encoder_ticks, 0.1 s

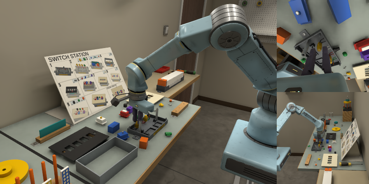R joints -62 50 -48 99 30 62 84, 515 277 54, 0 1 -100, 96 -30 0, 19. Torso joints 525. Camera 125 903 437, 49 -80 -34, -84 -54 5
1342,2615,1496,3173,2384,2754,3009,19,525

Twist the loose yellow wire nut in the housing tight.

1394,2580,1593,3165,2312,2708,2769,19,525
